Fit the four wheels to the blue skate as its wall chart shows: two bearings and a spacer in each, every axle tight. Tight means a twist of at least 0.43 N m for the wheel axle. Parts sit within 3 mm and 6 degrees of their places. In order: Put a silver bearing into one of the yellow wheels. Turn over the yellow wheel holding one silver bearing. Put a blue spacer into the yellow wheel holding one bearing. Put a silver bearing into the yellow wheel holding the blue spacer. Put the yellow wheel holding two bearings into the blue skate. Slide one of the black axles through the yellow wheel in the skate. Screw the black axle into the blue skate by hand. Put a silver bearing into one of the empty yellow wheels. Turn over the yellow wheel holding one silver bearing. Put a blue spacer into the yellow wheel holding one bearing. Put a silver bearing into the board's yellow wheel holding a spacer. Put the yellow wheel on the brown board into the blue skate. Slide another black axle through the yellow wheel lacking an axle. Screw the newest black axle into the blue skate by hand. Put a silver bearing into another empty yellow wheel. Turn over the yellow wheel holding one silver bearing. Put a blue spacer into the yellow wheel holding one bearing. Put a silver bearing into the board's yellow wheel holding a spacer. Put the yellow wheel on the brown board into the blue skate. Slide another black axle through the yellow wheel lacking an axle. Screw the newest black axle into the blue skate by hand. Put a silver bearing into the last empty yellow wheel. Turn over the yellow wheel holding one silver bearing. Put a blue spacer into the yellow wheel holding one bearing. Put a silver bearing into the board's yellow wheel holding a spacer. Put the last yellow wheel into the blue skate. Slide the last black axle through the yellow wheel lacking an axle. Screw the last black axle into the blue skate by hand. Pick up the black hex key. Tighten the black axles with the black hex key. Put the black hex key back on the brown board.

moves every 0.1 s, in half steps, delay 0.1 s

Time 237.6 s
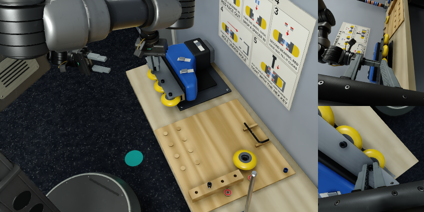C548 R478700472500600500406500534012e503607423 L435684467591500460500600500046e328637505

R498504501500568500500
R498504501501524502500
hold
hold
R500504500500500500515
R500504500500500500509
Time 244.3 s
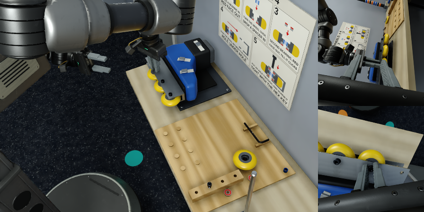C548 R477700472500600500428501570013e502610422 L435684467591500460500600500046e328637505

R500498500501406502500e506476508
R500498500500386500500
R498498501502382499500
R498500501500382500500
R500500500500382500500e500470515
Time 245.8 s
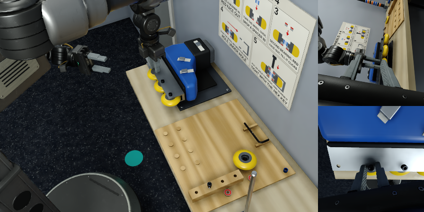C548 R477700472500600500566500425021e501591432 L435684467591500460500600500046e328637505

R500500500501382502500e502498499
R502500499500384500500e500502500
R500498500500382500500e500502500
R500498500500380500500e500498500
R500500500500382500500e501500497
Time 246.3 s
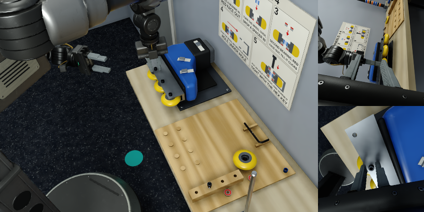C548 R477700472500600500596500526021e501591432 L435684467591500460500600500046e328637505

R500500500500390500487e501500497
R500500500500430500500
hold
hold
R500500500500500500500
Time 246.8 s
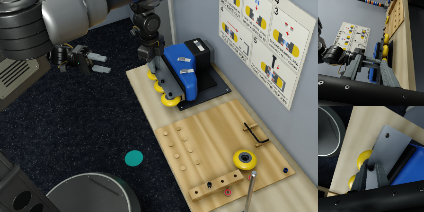C548 R477700472500600500552500585021e501590433 L435684467591500460500600500046e328637505

hold
hold
hold
R501500497500508500500
R499500498500550500490
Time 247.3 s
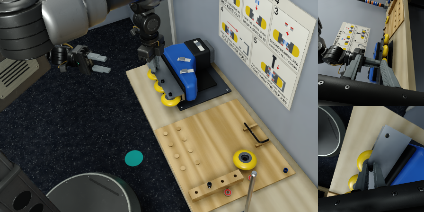C548 R477700472500600500553500585012e501590433 L435684467591500460500600500046e328637505

R499500498500594500500
R499500498500614500500
R499500498500620500500
R499500498500620500500
R499500498500620500500
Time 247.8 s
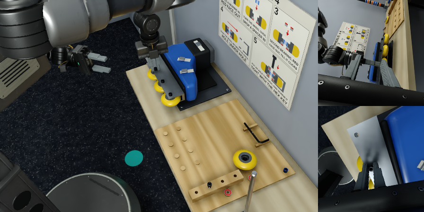C548 R478700473500600500600500509012e503596429 L435684467591500460500600500046e328637505

R498500496500618500500
R497500497500618500500
R497500497500620500500
R497500497501618502500e500522489
R497500499501618502500
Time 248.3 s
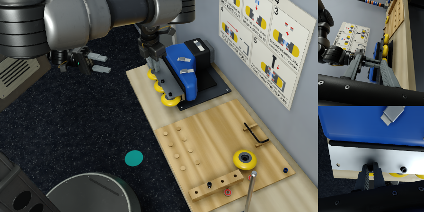C548 R478700472501600500552500415012e503604425 L435684467591500460500600500046e328637505

R497500499500620500500e498514495
R497500499498620501500e498508496
R496500500501618502500e500500500
R496500500500618500500e500500500
R496500500500618500500e499498503
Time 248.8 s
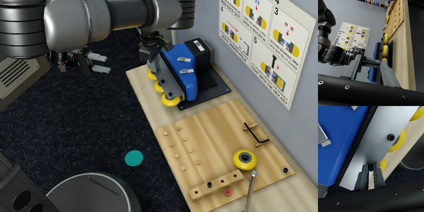C548 R478700472500600500446500416012e503607423 L435684467591500460500600500046e328636505

R498500501501620502500
R498500501501620502500e499504498
R498500501500618500500e501496502
R498500501500618500500e499498503
R498500501500620500500
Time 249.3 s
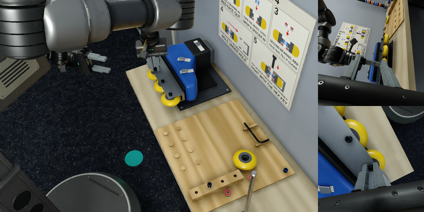C548 R478700472500600500401500512012e503607423 L435684467591500460500600500046e328637505

R498500501500612500500
R498500501501568502500
R500500500501522502500
R500500500500504500500
hold
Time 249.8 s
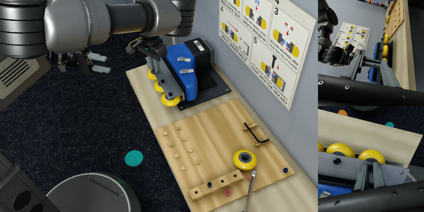C548 R477700472500600500428500570012e502611422 L435684467591500460500600500046e328637505

hold
R500500500500500500515
R500500500502500499509
hold
R500500500500500500500
R500500500500492500500
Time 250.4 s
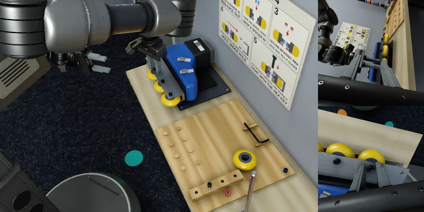C548 R477700472500600500428500570021e503611421 L435684467591500460500600500046e328637505

R500500500500450500500e503484507
R500500500500406500500
R500498500500384500500
R499498498500380500500
R500498500500380500500e502470514
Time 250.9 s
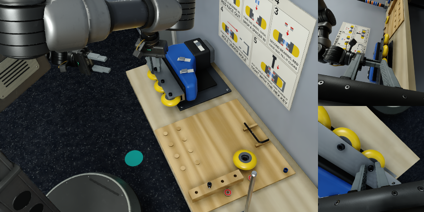C548 R477700472500600500402500518021e503607423 L435684467591500460500600500046e328637505

R500500500500382500500
R500500500500382500500
R498500501500382500500
R500498500500380500500e496468519
R500498500500380500500
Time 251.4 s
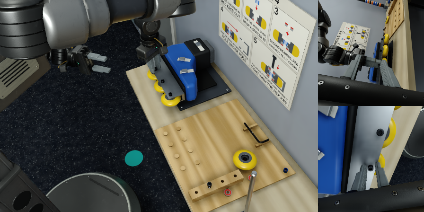C548 R477700472500600500441500419021e503600427 L435684467591500460500600500046e328637505

R500498500500382500500
R500500500500382500500
R500500500500382500500e491468519
R500498500500382500500e493478514
R500498500500384500500
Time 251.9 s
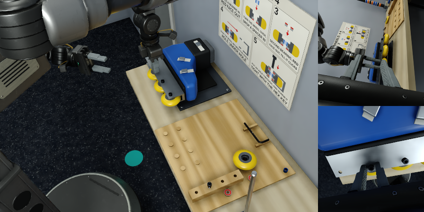C548 R477700472500600499548500412021e501592432 L435684467591500460500600500046e328637505

R499500498501382502500e502496499
R500498500501382502500e506504493
R502500499500382500500e504502494
R500500500500384500500e497498503
R498500501500382500500e501500497
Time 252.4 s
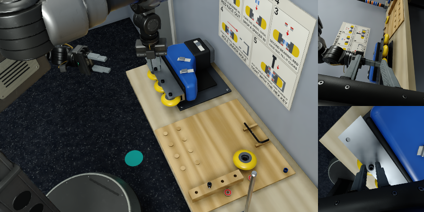C548 R478700472500600500600500504021e501591432 L435684467591500460500600500046e328637505

R500498500500380500500e503502497
R502500499500390500487e503498497
R500500500500432500500
R498500501500476500500
hold
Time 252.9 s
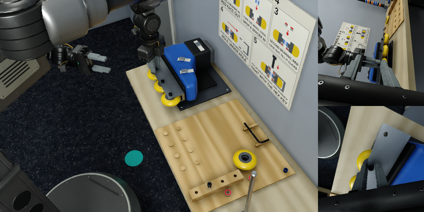C548 R478700472500600500554500584013e501590433 L435684467591500460500600500046e328637505

R497500499500508500500
R497500499500550500495
R497500499501596502500
R497500499501616502500
R497500499500620500500
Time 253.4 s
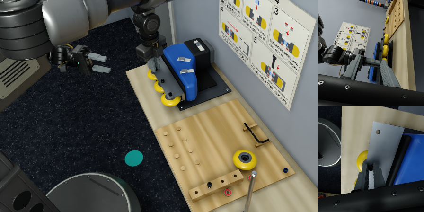C548 R478700472500600500579500562012e502593431 L435684467591500460500600500046e328637505

R497500499500622500500
R497500499500620500500
R497500499500620500500
R497500499500622500500
R497500499500622500500e501522487
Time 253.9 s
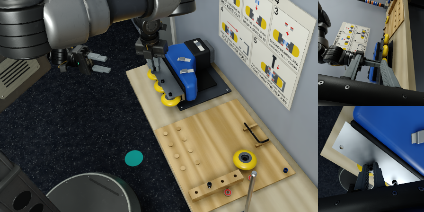C548 R478700472500600500590500457012e503601426 L435684467591500460500600500046e328637505

R497500499500622500500
R497500499500620500500
R497500499500620500500e499516492
R497500499501620502500e500506496
R497500499501618502500e501502497
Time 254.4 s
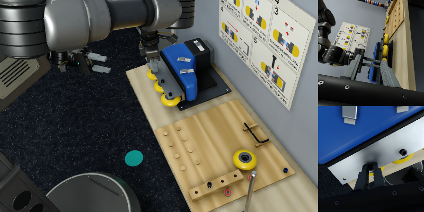C548 R478700472500600500499500400012e503607424 L435684467591500460500600500046e328637505

R497500499500618500500e499504498
R497500499500620500500e500500500
R497500499500622500500e500502500
R497500499500620500500e500500500
R497500499501620502500e500502500
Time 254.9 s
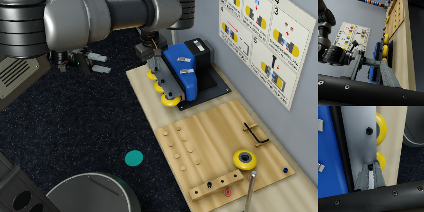C548 R478700472500600500409500458012e503607423 L435684467591500460500600500046e328637505

R497500499501618502500e500502500
R497500499500618500500
R497500499500610500500
R497500499501570502500
R497500499501524502500
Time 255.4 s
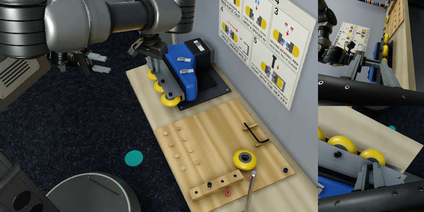C548 R478700472501600500421501561012e502610422 L435684467591500460500600500046e328637505

hold
hold
R497500499500500500514
R497500499500500500509
hold
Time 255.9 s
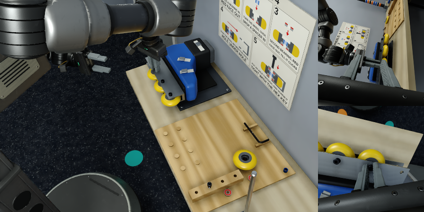C548 R477700472500600500428500570019e502611422 L435684467591500460500600500046e328637505

hold
hold
hold
R502500499500474500500
R500500500500426500500e504478509
R500498500500392500500
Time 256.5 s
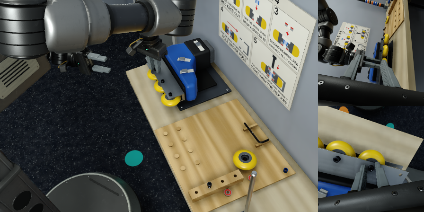C548 R477701472500600500418500558021e502611422 L435684467591500460500600500046e328637505

R501498502500382500500
R500498500500382500500
R499498498500382500500e502470514
R500500500500382500500
R500500500500382500500
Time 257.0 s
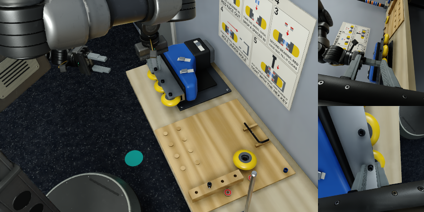C548 R478700472500600500412500453021e503603425 L435684467591500460500600500046e328637505

R500498500500382500500
R500498500500382500500
R500500500500382500500e494468520
R500500500500382500500
R500498500500382500500
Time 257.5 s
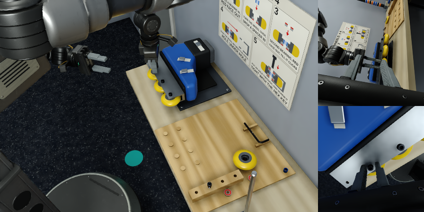C548 R478700472500600500505500400021e503596429 L435684467591500460500600500046e328637505

R500498500500382500500
R500498500500384500500e495484509
R498500501500382500500e497496503
R500500500500382500500e500498500
R500500500500382500500e500498500
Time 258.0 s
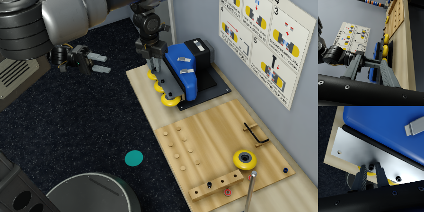C548 R477700472500600500592500461021e501591433 L435684467591500460500600500046e328637505

R500498500501382502500e503500497
R499500498501382502500e503500497
R499500498500382500500e500498500
R500500500500380500500e500500500
R501498502500410500487
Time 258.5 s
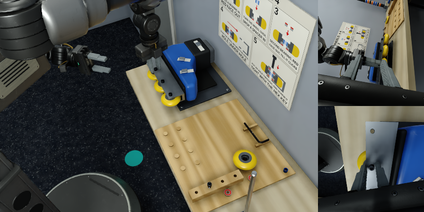C548 R477700472500600500575500566021e501590432 L435684467591500460500600500046e328636505

R500500500500458500500
R500500500
hold
R499500498500500500500
hold
R499500498500526500500
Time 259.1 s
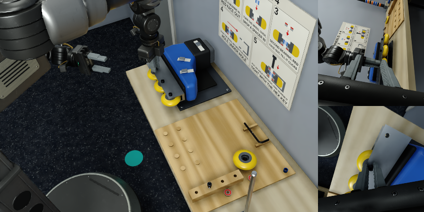C548 R477700472500600500552500585012e501590433 L435684467591500460500600500046e328637505

R499500498500574500500
R499500498500608500500
R499500498500618500500
R499500498500620500500
R499500498500620500500
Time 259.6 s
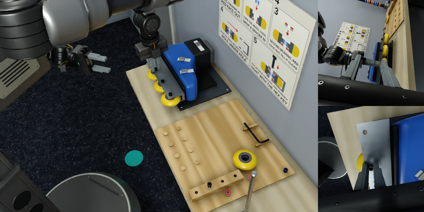C548 R478700473500600500595500532012e502595430 L435684467591500460500600500046e328637505

R499500498500620500500
R497500499500618500500
R497500499500618500500
R497500499500618500500
R497500499500618500500
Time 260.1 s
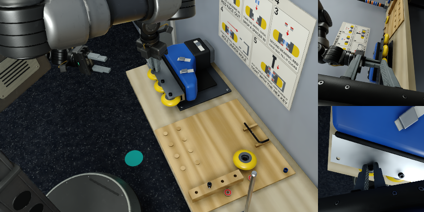C548 R478700472500600500569500428012e503603425 L435684467591500460500600500046e328637505

R497500499501620502500
R497500499501618502500e500508496
R497500499500618500500e500498500
R497500499500618500500e499498503
R497500499500618500500e500500500
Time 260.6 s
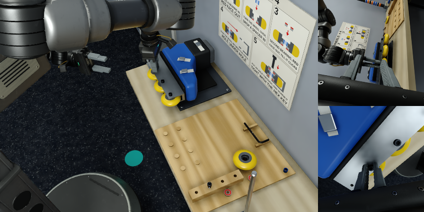C548 R478700472500600500465500406012e503607423 L435684467591500460500600500046e328636505

R497500499500618500500e500500500
R498500501501618502500e501498502
R498500501501618502500e500502500
R498500501500618500500e500500500
R498500501500618500500
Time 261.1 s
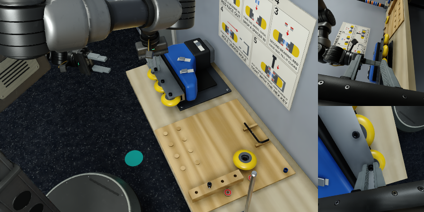C548 R478700472500600500401500490012e503607423 L435684467591500460500600500046e328637505

R498500501500618500500e497516493
R497500499501592502500
R497500499501544502500
R498500501500512500492
hold
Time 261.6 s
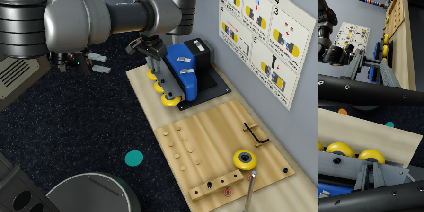C548 R478700472500600500428500569012e503610422 L435684467591500460500600500046e328636505

hold
hold
hold
R500500500501500502515
R500500500501500502512
hold
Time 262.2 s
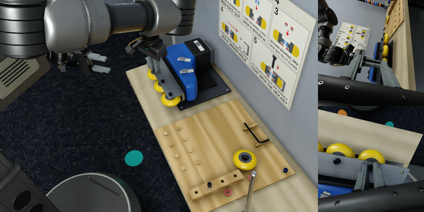C548 R478700472500600500429500570012e503610422 L435684467591500460500600500046e328637505

hold
R500500500
hold
R495488494500498500500
R486470484500496500500e515472500
R493454464500488500512e532446492
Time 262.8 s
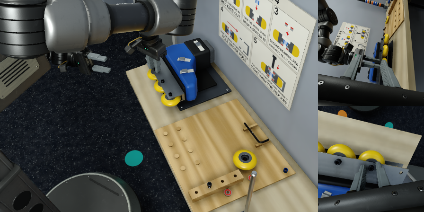C548 R477699471500600500428500569024e503610422 L435684467591500460500600500046e328637505

R511450436500478500500e550442465
R533460413500470500500e558464433
R555480401498464501500
R568494397498460501500
R571500394498458501500
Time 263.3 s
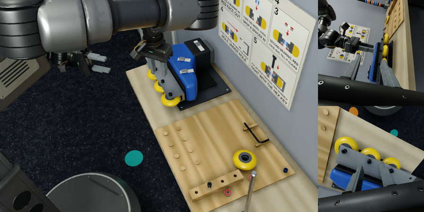C548 R485689451500600500413500549036e516599409 L435684467591500459500600500046e328637505

R569500395500458500500
R568500397500460500500
R570500397500460500500
R568500397500460500500e517472385
R569500399498458501500e509468393
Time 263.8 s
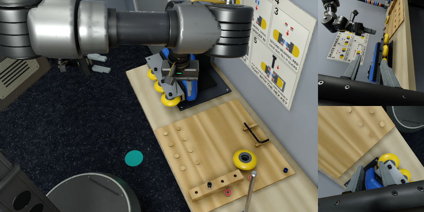C548 R504689423500600501401500512036e527594376 L435684467591500460500600500046e328637505

R569500399500458500500
R569500399500460500500
R568498397499460498500
R568500397499460498500
R569502399500460500500
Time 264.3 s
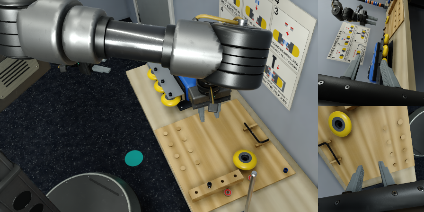C548 R523689395500600500404500473036e527586347 L435684467591500460500600500046e328637505

R569514399500458500500
R569534399500458500500
R566556403500460500500
R562576409500460500500
R549572428501468497500
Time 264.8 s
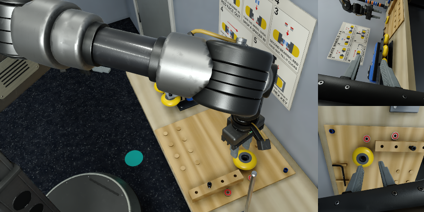C548 R542699368499600500421499439036e522583331 L434684467591500460500600500046e328636505

R533552450501478497500
R515526476499486498500
R505510491
hold
hold
